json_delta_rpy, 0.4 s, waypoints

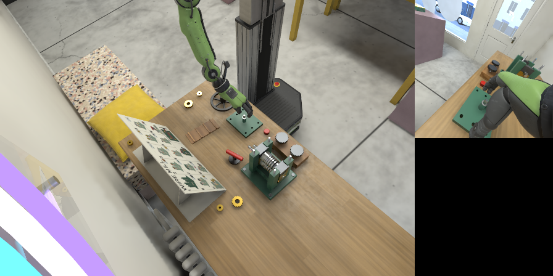R 261 -484 78, 3 15 -99, 99 11 5, 87, tips 15 -4 124, 23 98 125, 7 98 125, -10 40 66. Base. Camera 794 -960 1071, -45 24 -86, 63 77 -11

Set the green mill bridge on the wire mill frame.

{"arm": {"position": {"x": 0.0, "y": -1.2, "z": -5.1}, "rotation": {"roll": -1.1, "pitch": -1.0, "yaw": -1.2}, "grip": 0.88, "thumb": {"thumb_x": 0.0, "thumb_y": 3.0, "thumb_z": 0.0}, "index": {"index_x": 0.0, "index_y": -2.0, "index_z": 0.0}, "middle": {"middle_x": 0.0, "middle_y": -1.0, "middle_z": 0.0}, "ring": {"ring_x": 0.0, "ring_y": 0.0, "ring_z": -0.7}}}
